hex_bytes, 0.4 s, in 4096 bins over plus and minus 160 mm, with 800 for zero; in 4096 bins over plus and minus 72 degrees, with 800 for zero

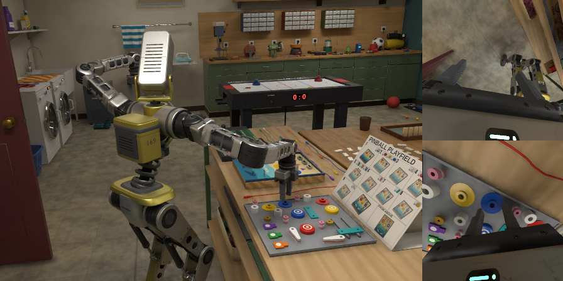R 284 693 1335, 0 100 0, 65 0 76, 41. L -414 389 1955, 0 100 0, 76 0 -66, 110. Base. Camera 748, -1 32 95, 100 3 0

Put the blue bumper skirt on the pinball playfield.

8067F4919800800800A1B800800800800800800000800800800
